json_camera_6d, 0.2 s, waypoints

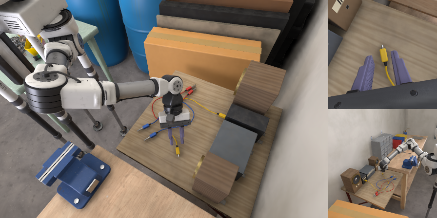R 50 123 721, 11 93 35, -99 13 -2, 30. Camera 735, -6 -56 -82
{"arm": {"position": [0.050, 0.123, 0.721], "rotation": [0.060, 0.348, -0.936, -0.992, 0.127, -0.016], "gripper": 0.030}}

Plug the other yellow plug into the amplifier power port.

{"arm": {"position": [0.055, 0.155, 0.744], "rotation": [0.060, 0.347, -0.936, -0.992, 0.128, -0.016], "gripper": 0.030}}
